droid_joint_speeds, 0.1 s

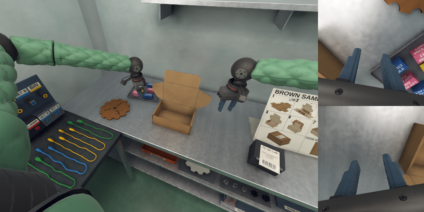R joints 101 42 -107 116 93 -78 50, 684 -125 205, 0 0 -100, -38 92 0, 40. L joints 105 59 -121 109 90 -68 -2, 734 365 124, 4 -2 -100, 77 64 2, 35. Torso joints 664. Base. Camera 141 30 659, 69 24 -69, 33 -95 0

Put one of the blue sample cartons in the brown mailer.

[0.00, 0.00, 0.00, 0.01, 0.00, 0.00, 0.01, 0.64, -0.12, -0.26, 0.10, -0.46, 0.14, -0.02, -0.91, 0.64, 0.000, 0.000, 0.000, 0.00]
